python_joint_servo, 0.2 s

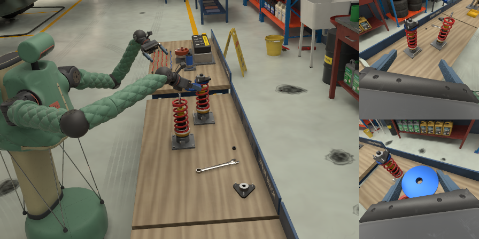R joints 100 29 -88 93 -96 39 16, 914 105 1091, 50 68 -53, 81 -59 1, 87. L joints 4 63 38 126 -87 79 -13, 586 526 1111, 74 -45 -50, -59 -79 -16, 110. Torso joints 512. Base. Camera 1388 -1641 1825, -27 85 -45, 96 27 -7
right.servo_j([1.748, 0.506, -1.543, 1.620, -1.669, 0.680, 0.284])
right.gripper.move(0.087)
left.servo_j([0.078, 1.105, 0.664, 2.205, -1.524, 1.372, -0.232])
left.gripper.move(0.110)
torso.move(0.512)
base.move(0.000, 0.000, 0.000)

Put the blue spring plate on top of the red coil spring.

right.servo_j([1.781, 0.538, -1.585, 1.764, -1.844, 0.687, 0.547])
right.gripper.move(0.078)
left.servo_j([0.082, 1.111, 0.661, 2.203, -1.522, 1.371, -0.230])
torso.move(0.509)
